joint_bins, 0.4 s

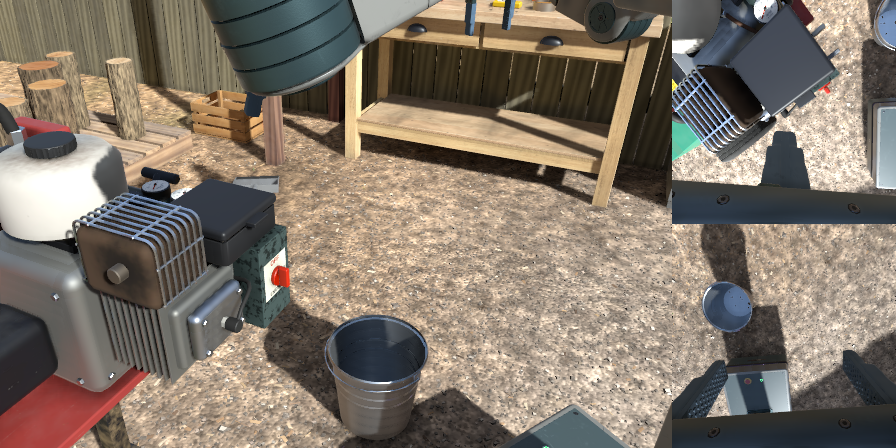R joints 47 0 67 0 -114 0, 725 -239 1084, 0 0 -100, 0 -100 0, 110. L joints -7 71 122 56 -95 17, 419 516 1108, 10 23 -97, -19 -95 -24, 0. Torso joints 930. Camera -335 834 1381, 74 -45 -50, -52 -85 0

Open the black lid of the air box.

128 128 128 128 128 128 255 107 65 137 18 126 70 0 128
